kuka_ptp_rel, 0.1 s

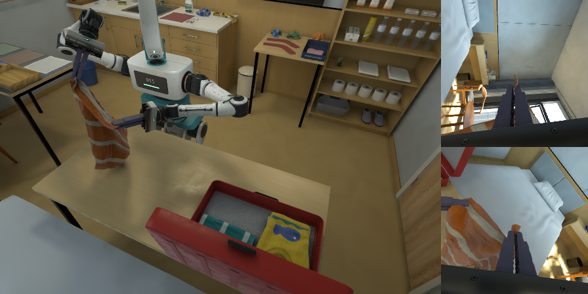R joints 128 25 -71 94 81 -92 20, 512 -44 520, 80 21 -56, 53 -69 49, 4. L joints 104 65 -104 134 164 44 -154, 550 129 373, 88 -45 16, -7 21 98, 3. Torso joints 264. Base. Camera 1075 787 968, -68 -27 -69, -40 92 3

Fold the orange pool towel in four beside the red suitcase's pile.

R: PTP_REL {A1 0.13, A2 -0.14, A3 -0.22, A4 0.04, A5 -0.28, A6 -0.33, A7 1.15}
R: GRIP(2.5)
L: PTP_REL {A1 7.71, A2 -1.86, A3 -7.84, A4 0.08, A5 -0.42, A6 1.21, A7 2.64}
L: GRIP(5.0)
